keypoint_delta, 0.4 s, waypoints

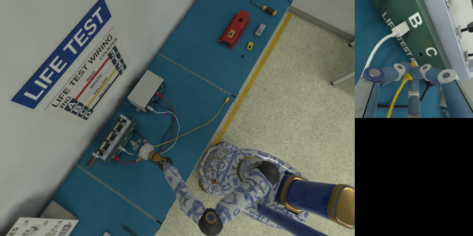R -242 1086 110, -74 50 45, 23 -44 87, 5, tips 0 -13 146, 2 2 141, -14 8 146. Base. Camera 1139, 0 97 23, 100 0 0

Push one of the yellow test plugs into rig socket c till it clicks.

R488501507501496507499500497t499517491i496498497m517482487 B500500500
